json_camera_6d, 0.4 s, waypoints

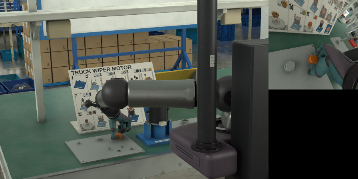R -66 206 1912, 4 97 26, 46 -25 85, 17, tips 17 24 106, 17 69 107, 7 44 67, -9 40 60, -21 39 54. Base. Camera 662, -3 -97 -24
{"arm": {"position": [-0.066, 0.206, 1.912], "rotation": [-0.885, -0.081, 0.458, 0.463, -0.247, 0.851], "gripper": 0.017, "thumb": [0.017, 0.024, 0.106], "index": [0.017, 0.069, 0.107], "middle": [0.007, 0.044, 0.067], "ring": [-0.009, 0.040, 0.060], "little": [-0.021, 0.039, 0.054]}, "base": [0.000, 0.000, 0.000]}

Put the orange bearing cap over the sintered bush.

{"arm": {"position": [-0.067, 0.182, 1.906], "rotation": [-0.885, -0.081, 0.458, 0.463, -0.247, 0.851], "gripper": 0.003, "thumb": [0.018, 0.031, 0.104], "index": [0.018, 0.061, 0.105], "middle": [0.007, 0.044, 0.063], "ring": [-0.010, 0.040, 0.058], "little": [-0.021, 0.040, 0.052]}, "base": [0.000, 0.000, 0.000]}
